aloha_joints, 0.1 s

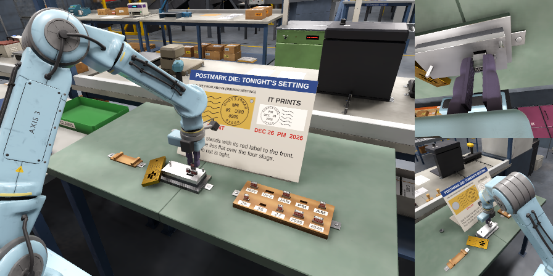R joints -14 35 -34 105 11 56 131, 544 -89 68, 0 1 -100, 1 -100 -1, 12. Torso joints 507. Base. Camera -10 -473 542, 74 45 -51, 49 -87 -6
[-0.242, 0.611, -0.599, 1.836, 0.196, 0.981, 2.288, 0.17, 0.507, 0.000, 0.000, 0.000]

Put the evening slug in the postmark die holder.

[-0.239, 0.618, -0.595, 1.842, 0.208, 0.967, 2.286, 0.11, 0.507, 0.000, 0.000, 0.000]
